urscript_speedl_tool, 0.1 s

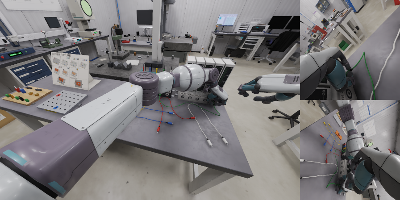R 431 271 337, 12 85 51, -85 -18 50, 9, tips 24 37 133, 26 79 135, 8 54 93. L 469 505 542, 6 98 18, -93 -2 37, 0, tips 27 -44 133, 27 -71 135, 9 -56 79. Base. Camera 534, 0 65 76, 100 0 0

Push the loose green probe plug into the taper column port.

speedl(in_tool([0.000, 0.000, 0.000, 0.00, 0.00, 0.00]), a=5) # right
rq_move(235) # right
set_thumb([0.000, 0.000, 0.000]) # right
set_index([0.000, 0.000, 0.000]) # right
set_middle([0.000, 0.000, 0.000]) # right
speedl(in_tool([-0.024, 0.005, 0.002, 0.00, -0.11, 0.03]), a=5) # left
rq_move(254) # left
set_thumb([0.000, 0.000, 0.000]) # left
set_index([0.000, 0.000, 0.000]) # left
set_middle([0.000, 0.000, 0.000]) # left
set_base([0.000, 0.000, 0.00])
